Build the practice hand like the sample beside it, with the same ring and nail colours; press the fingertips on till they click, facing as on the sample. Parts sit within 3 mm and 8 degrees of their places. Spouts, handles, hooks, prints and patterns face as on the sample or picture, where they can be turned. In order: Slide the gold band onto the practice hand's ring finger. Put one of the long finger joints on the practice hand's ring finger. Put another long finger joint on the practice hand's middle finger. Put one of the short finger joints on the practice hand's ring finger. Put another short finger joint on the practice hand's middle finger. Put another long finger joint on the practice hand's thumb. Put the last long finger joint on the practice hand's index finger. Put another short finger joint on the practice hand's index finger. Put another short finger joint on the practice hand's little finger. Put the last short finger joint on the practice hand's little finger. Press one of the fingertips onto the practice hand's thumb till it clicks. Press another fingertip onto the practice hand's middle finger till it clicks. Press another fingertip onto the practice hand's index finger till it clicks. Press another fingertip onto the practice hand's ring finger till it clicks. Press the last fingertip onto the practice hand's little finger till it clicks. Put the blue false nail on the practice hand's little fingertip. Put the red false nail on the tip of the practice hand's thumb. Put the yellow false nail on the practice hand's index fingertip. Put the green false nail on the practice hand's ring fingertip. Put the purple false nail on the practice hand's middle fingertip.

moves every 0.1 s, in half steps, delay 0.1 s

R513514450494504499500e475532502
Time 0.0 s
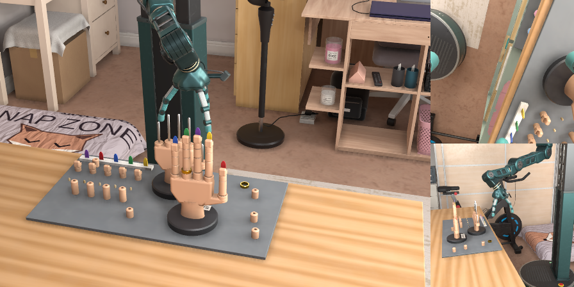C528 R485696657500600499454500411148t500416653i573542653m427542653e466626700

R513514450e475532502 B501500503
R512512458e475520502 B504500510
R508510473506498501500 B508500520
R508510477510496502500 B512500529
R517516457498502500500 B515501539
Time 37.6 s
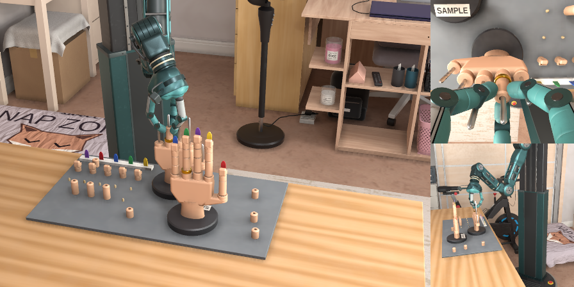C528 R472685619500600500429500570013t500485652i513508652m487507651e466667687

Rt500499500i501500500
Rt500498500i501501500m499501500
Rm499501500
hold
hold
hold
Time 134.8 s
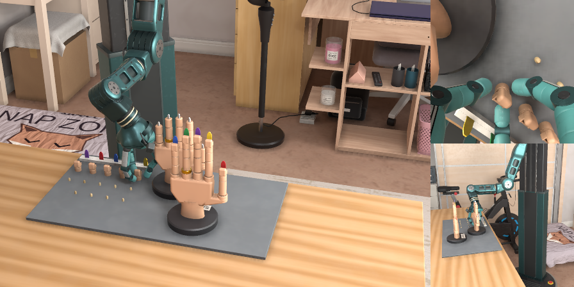C528 R449725628500600500400500498027t500478653i519511652m481511652e457658694

hold
Rt500504500i498499500m502499500
Rt500506500i496498500m504498500
Rt500506500
Rt500505500i496498500m504498500
Rt500501500i498499500m502499500
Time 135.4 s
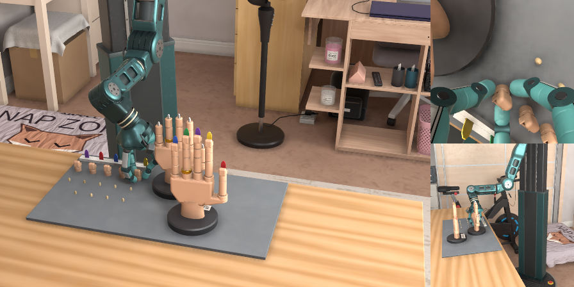C528 R449725628500600500400500499019t500483653i516509652m484509652e457658694

Rt500509495i489494494m511494494
Rt500517490i480488487m521488487
Rt500518490i479488486m521488486
Rt500517491i478487486m521488486
Rt500514493i482490489m517490489
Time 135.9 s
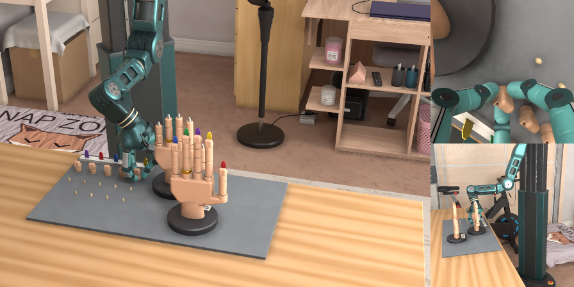C528 R449725628500600500400500499012t500487651i513507651m488507651e457658694

hold
hold
R504490500
R504474500
R504452502
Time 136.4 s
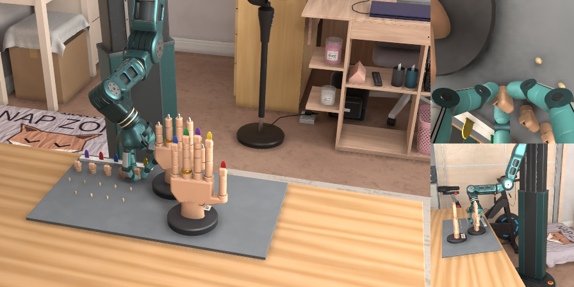C528 R449725628500600500400500499012t500487651i513507651m488507651e457658694

R504432502502502500500
R504424500500514500500t500515492i481489488m519489488
R504426500500526500500t500517490i478487485m521488485
R504430502502534502500t500519489i476486483m524486483
R504430500502538502500t500520488i474485481m525486482
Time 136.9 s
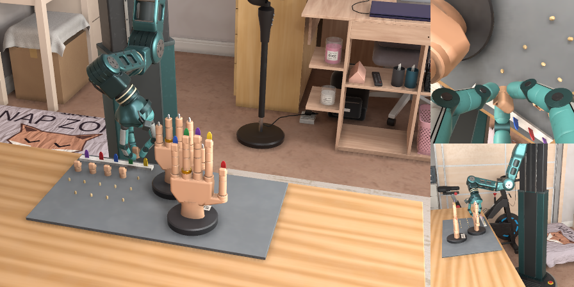C528 R449707628501600499400501509011t500487651i513507651m488507651e458659696

R508430500500536500500t500517490i477486484m522488485
R510430500500536500500t500515492i479488486m519489487
R516430496500532500500t500516491i478487485m521488486
R526432492500528500500t500515492i479488486m520489487
R542434489502522500500t500513493i482489488m517491489
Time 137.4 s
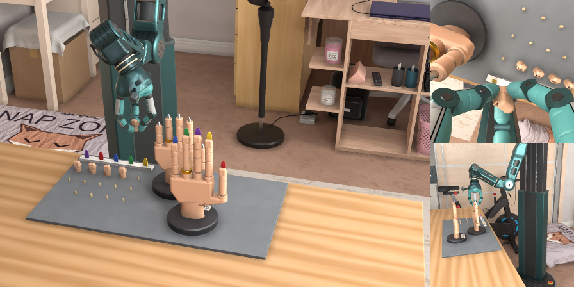C528 R451687628500600499409501541011t500488651i513507651m488507651e458659695

R554438483502514502500
R564448479502508502500
R570460477
R580462473500500500500
R590462471500498500500
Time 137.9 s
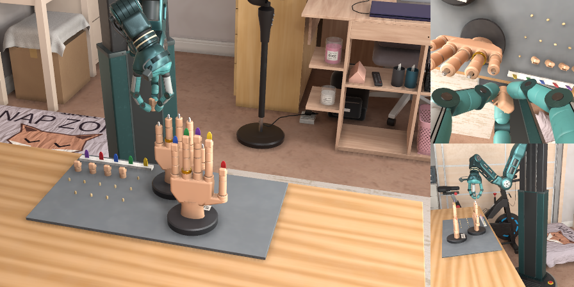C528 R464671623500600500415500552011t500487651i513507651m488507651e462656686

R588466473500492500500
R580476475500486500500
R570500477500476500500
R558528481500468500500
R546550487500464498500
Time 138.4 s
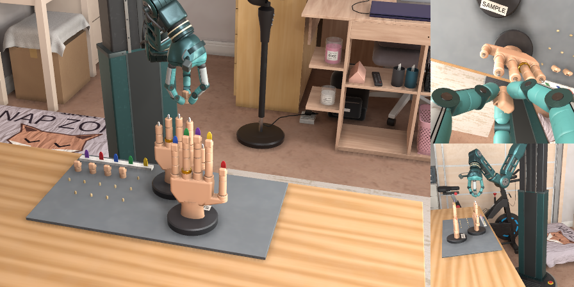C528 R485664616499600500410499543011t500487651i513507651m488507651e471650676

R532562492500464498500t500514493i480488487m519490488
R522560496500464500500t500516491i478487485m522489486
R514554498500464500500t500515492i479488486m520490487
R510560498500468500500t500513493i482489488m518491489
R506564500500476500500m518491489
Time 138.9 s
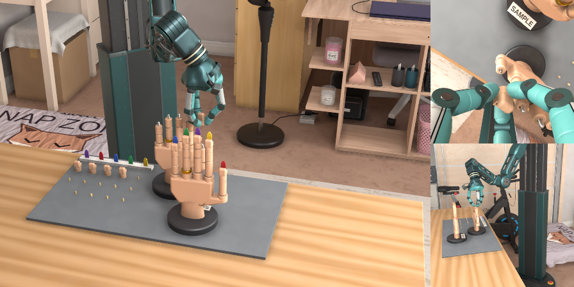C528 R493678613500600501400500510011t500487651i513507651m488507651e473650676

R504548502500486500500m518491489
R502526502m518491489
R502512502m518491489
Rm518491489
Rm518491489
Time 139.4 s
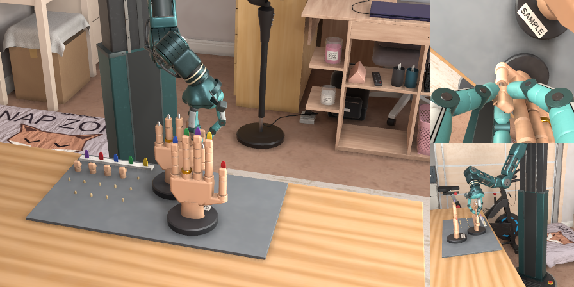C528 R493688613500600501400500498011t500487651i513507651m488507651e473651678

Rm518491489
R504504500i481489488m518491489
R504510502500504500500m518491489
R506518504500508500500m518491489
R506522504m518491489
R504522502m518491489
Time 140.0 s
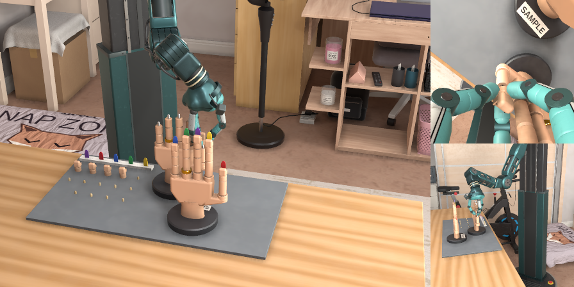C528 R494691613500600501400500502011t500487651i513507651m488507651e473652679

R504520500m518491489
R502524502t500514493i480488487m519491489
R504528500t500516491i477486484m521489486
R504530500t500518490i475485482m524488484
R504524500t500519489i474484481m525487483
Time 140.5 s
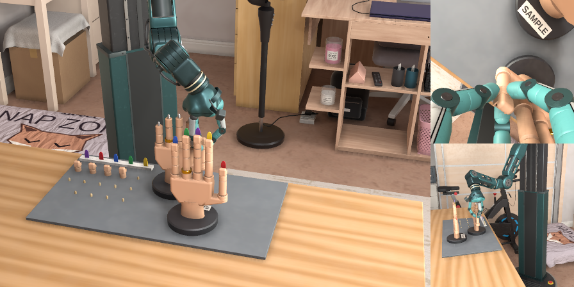C528 R494694613501600500400501502011t500488651i513507651m488507650e472652680

Rt500520488i475485482
R502522502502500502500
hold
R502522500
R502520500
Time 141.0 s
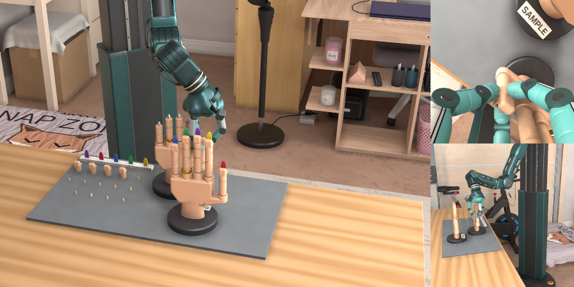C528 R494694613501600499400501502010t500488650i513507650m488507650e472652680

R502512500
R502502500t500515492i480489488m519489488
R504502500t500505498i493496497m507496497
Rt500500499i500500499m499500500
Rt500499500i501500500
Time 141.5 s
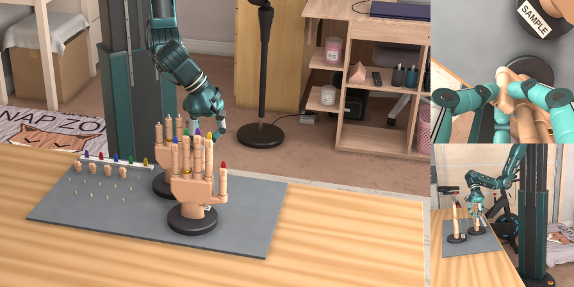C528 R494694613500600500400500502012t500487651i513508651m487507651e472653680

Rt500499499i501501499m499500499
Rt500498500i501501500m499501500
Rt500497500i502501500m497501500
Ri502501500
hold
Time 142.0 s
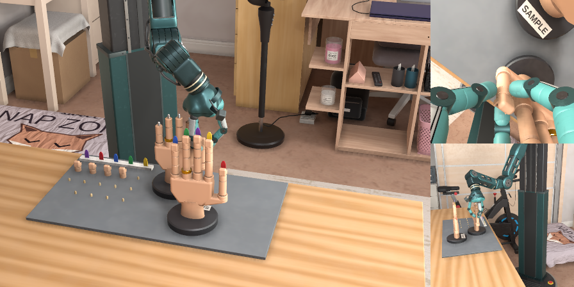C528 R494694613500600500400500502019t500484651i516509651m485509651e472652680

Rt500497501i501501501m498501501
Rt500496501i501501501m498501501
Rt500496501i502501501m498501501
Rm498501501
hold
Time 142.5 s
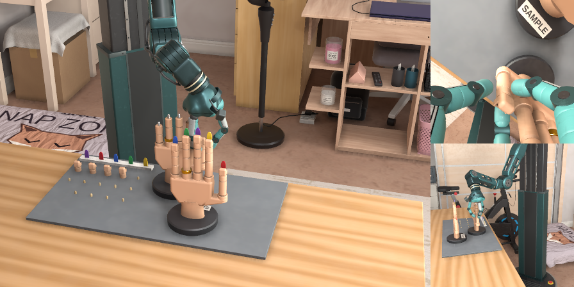C528 R494694613500600500400500502026t500479652i519511652m482510652e472652680

hold
R502484502
R502464502t500499500
R502440502
R500424502500504500500
R490424506500516500500
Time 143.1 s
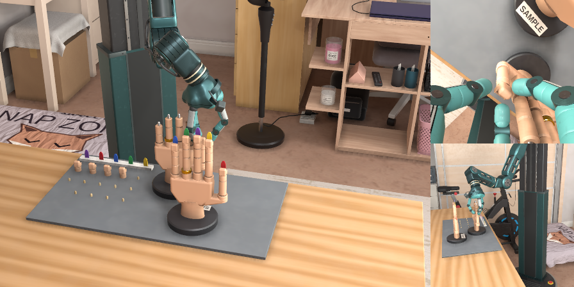C528 R493686614500600500400500502027t500478652i519511652m481511652e473651679

R478436510502528502500
R472452512502534502500
R470468512500534502500
R466478514500532500500
R460482515500532500500
